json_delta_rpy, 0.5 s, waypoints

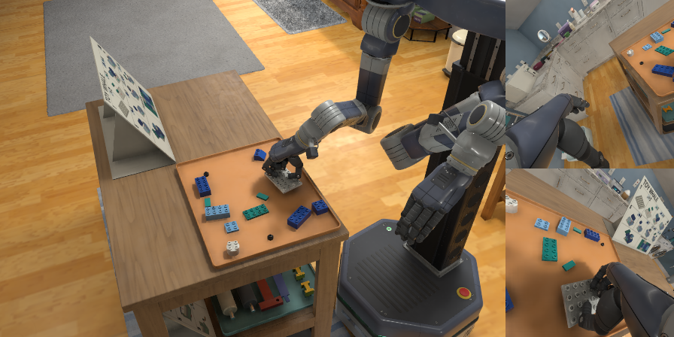R 445 -174 26, 0 0 -100, 71 -70 0, 15, tips 17 25 107, 17 67 108, 6 43 70, -10 40 62, -21 39 56. L 382 239 180, 0 0 -100, -100 0 0, 96, tips 15 12 123, 21 -106 124, 4 -106 125, -13 -107 122, -28 -104 102. Camera 1009 638 920, -38 -65 -65, -84 53 -5

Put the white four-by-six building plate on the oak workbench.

{"right": {"position": {"x": 1.1, "y": 0.3, "z": 10.6}, "grip": 0.00, "thumb": {"thumb_x": 0.3, "thumb_y": 3.5, "thumb_z": -1.5}, "index": {"index_x": 0.9, "index_y": -4.1, "index_z": -0.9}, "middle": {"middle_x": 0.0, "middle_y": 1.0, "middle_z": -3.9}, "ring": {"ring_x": -0.9, "ring_y": 1.3, "ring_z": -3.0}, "little": {"little_x": -0.1, "little_y": 1.0, "little_z": -2.9}}, "left": {"position": {"x": 0.1, "y": 0.1, "z": -0.1}, "thumb": {"thumb_x": -0.1, "thumb_y": 0.0, "thumb_z": 0.0}}}
